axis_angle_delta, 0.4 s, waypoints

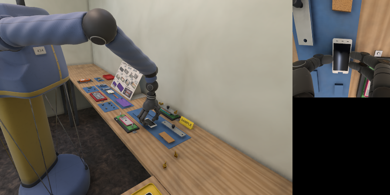R 797 46 827, 0 0 -100, -70 -71 1, 42, tips 0 -33 159, 15 31 161, -15 32 160. Base. Camera 906 -870 1422, -14 90 -41, 98 17 5

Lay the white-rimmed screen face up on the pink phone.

position: -5.3 -0.5 4.5; gripper: 2.7; thumb: 0.0 0.4 -0.2; index: 0.0 -0.3 -0.1; middle: 0.0 -0.3 -0.1
base: 0.0 0.0 0.0
